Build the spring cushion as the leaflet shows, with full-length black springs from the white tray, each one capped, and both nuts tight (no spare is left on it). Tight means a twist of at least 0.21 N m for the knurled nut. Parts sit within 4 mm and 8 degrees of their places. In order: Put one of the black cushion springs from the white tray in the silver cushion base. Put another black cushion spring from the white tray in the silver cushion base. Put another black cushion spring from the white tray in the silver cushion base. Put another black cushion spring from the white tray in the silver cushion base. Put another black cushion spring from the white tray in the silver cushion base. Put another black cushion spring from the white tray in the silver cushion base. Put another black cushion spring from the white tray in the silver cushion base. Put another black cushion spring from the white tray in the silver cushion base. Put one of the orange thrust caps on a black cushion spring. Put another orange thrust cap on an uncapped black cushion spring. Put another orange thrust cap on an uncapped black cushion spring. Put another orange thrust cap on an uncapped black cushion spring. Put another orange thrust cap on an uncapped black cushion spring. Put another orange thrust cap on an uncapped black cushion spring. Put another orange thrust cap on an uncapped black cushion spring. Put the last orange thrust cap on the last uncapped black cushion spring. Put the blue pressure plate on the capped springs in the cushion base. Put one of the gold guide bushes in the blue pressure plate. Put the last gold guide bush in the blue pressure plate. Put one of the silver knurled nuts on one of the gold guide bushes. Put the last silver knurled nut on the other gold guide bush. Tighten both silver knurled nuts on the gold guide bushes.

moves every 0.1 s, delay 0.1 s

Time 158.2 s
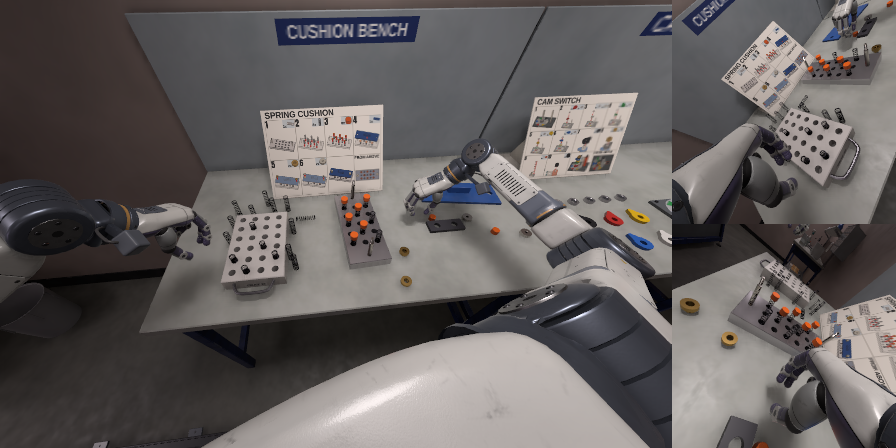C550 R572633375499600500400500506029t515525624i523569625m507570625r490540566l479539560e613587299 L424599316500600500463500407025t515473624i524433625m506433626r490460566l479461559e366575231

R529511510500504499500
R518511506
R508509503500501500500
hold
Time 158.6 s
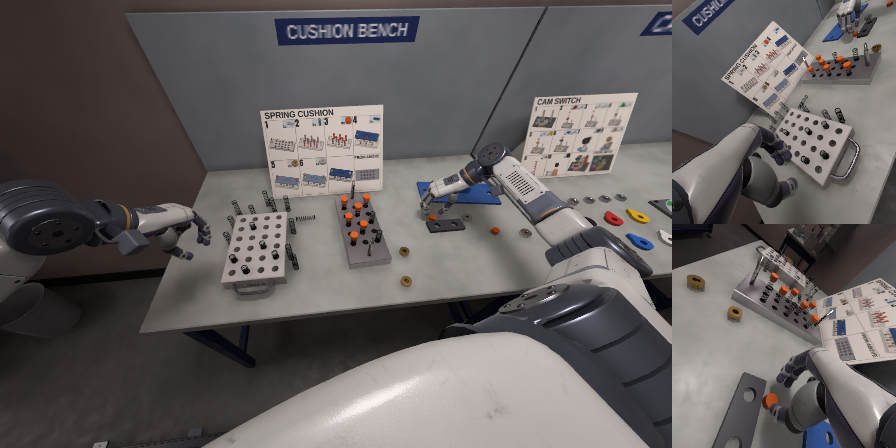C550 R582638378500600500401500510029t515525624i523569625m507570625r490540566l479539560e612588299 L424599316500600500463500407025t515473624i524433625m506433626r490460566l479461559e366575231

hold
hold
hold
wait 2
R501505499
